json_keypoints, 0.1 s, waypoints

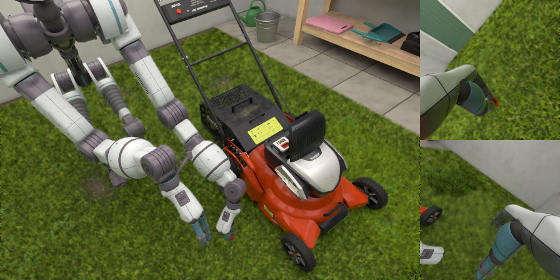R 855 99 550, 0 0 -100, 100 0 0, 119, tips 21 -14 152, 30 130 154, 6 130 155. L 832 253 172, 24 11 -96, -36 93 2, 0, tips 21 -48 153, 25 -69 154, 9 -56 79. Camera 1232 -1 1334, -61 32 -72, 54 83 -9
{"right": {"points": [854.7, 99.0, 670.1, 785.4, 99.3, 550.0, 924.4, 99.5, 550.2], "thumb": [21.3, -13.6, 151.9], "index": [29.9, 129.6, 153.6], "middle": [5.7, 130.3, 154.5]}, "left": {"points": [803.4, 239.5, 287.2, 828.7, 262.4, 171.7, 836.0, 243.8, 171.4], "thumb": [20.8, -48.4, 152.7], "index": [24.6, -68.7, 154.4], "middle": [8.5, -55.6, 79.5]}}

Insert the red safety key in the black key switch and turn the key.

{"right": {"points": [855.1, 99.6, 671.3, 785.6, 99.6, 551.4, 924.6, 99.5, 551.3]}, "left": {"points": [807.7, 280.0, 367.8, 835.1, 304.9, 253.2, 841.5, 285.4, 252.3], "thumb": [22.4, -59.7, 149.5], "index": [26.4, -57.7, 150.6], "middle": [8.5, -55.6, 79.3]}}
